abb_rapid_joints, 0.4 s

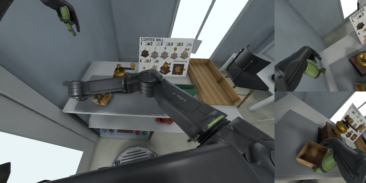R joints 80 -17 -94 68 -133 102 -64, 474 143 79, 1 1 -100, 85 -53 0, 82, tips 15 0 124, 24 97 125, 6 97 125, -10 42 56, -22 42 51. L joints 110 26 -78 54 -99 82 -162, 652 193 395, -1 0 -100, -98 18 1, 19, tips 15 -23 124, 15 -71 125, 6 -44 74, -10 -40 66, -21 -39 60. Torso joints 357. Base. Camera 98 -11 559, 61 -11 -78, -18 -98 0
T_ROB_R: MoveAbsJ [79.5,-17.0,-93.7,68.3,-132.7,102.4,-64.2], vmax, fine, tool0;
T_ROB_R: g_MoveTo 81.9;
T_ROB_R: Set_thumb [14.7,0.0,124.4];
T_ROB_R: Set_index [23.7,96.7,125.2];
T_ROB_R: Set_middle [6.1,97.1,125.2];
T_ROB_R: Set_ring [-10.4,42.0,56.0];
T_ROB_R: Set_little [-21.8,41.6,51.1];
T_ROB_L: MoveAbsJ [109.8,25.7,-77.8,53.6,-99.4,82.4,-161.8], vmax, fine, tool0;
T_ROB_L: g_MoveTo 18.6;
T_ROB_L: Set_thumb [14.9,-23.5,124.2];
T_ROB_L: Set_index [15.2,-70.6,125.3];
T_ROB_L: Set_middle [6.0,-43.6,74.2];
T_ROB_L: Set_ring [-9.7,-40.3,66.1];
T_ROB_L: Set_little [-21.1,-39.2,59.7];
Set_torso [357.0];
Set_base [0.0,0.0,0.0];

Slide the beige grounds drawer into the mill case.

T_ROB_R: MoveAbsJ [77.6,-16.2,-93.4,75.7,-127.1,115.2,-42.7], vmax, fine, tool0;
T_ROB_R: g_MoveTo 67.4;
T_ROB_R: Set_thumb [15.8,19.6,124.8];
T_ROB_R: Set_index [23.2,86.6,126.4];
T_ROB_R: Set_middle [6.1,88.4,125.2];
T_ROB_R: Set_ring [-10.7,42.3,55.6];
T_ROB_R: Set_little [-21.2,41.2,51.5];
T_ROB_L: g_MoveTo 18.3;
T_ROB_L: Set_thumb [15.4,-23.6,124.2];
T_ROB_L: Set_index [15.0,-70.9,125.0];
T_ROB_L: Set_middle [5.7,-43.1,74.0];
T_ROB_L: Set_ring [-9.7,-40.3,65.5];
T_ROB_L: Set_little [-20.9,-39.2,59.8];
Set_base [0.1,-0.1,0.0];
